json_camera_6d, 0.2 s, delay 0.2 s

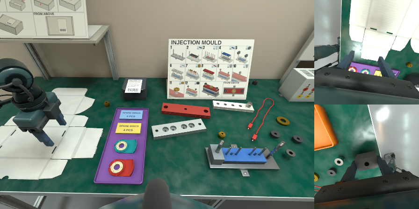R 592 214 453, -1 74 68, -12 67 -73, 58. L -322 87 472, -1 73 68, 2 -68 73, 70. Base. Head 0 43. Camera 526, 0 -73 -68
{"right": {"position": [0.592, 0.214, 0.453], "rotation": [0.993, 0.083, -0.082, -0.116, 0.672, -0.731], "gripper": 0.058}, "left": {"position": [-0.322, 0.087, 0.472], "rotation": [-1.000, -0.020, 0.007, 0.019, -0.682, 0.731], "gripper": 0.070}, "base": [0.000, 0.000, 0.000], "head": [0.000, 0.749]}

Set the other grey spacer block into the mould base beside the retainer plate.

{"right": {"position": [0.532, 0.142, 0.420], "rotation": [0.997, 0.052, -0.050, -0.072, 0.676, -0.733], "gripper": 0.048}, "left": {"position": [-0.323, 0.087, 0.472], "rotation": [-1.000, -0.020, 0.008, 0.019, -0.682, 0.731], "gripper": 0.070}, "base": [0.000, 0.000, 0.000], "head": [0.001, 0.749]}
